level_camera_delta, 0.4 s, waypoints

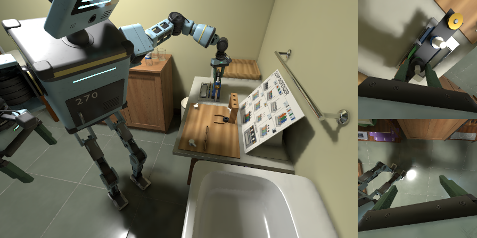R -374 361 275, 16 99 2, 8 1 -100, 110. L 263 520 1077, 0 100 -1, -97 0 -24, 41. Base. Camera 657, -1 64 77, 100 1 0

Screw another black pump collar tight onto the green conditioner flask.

R500500500 L500500500500426501489 B500500500
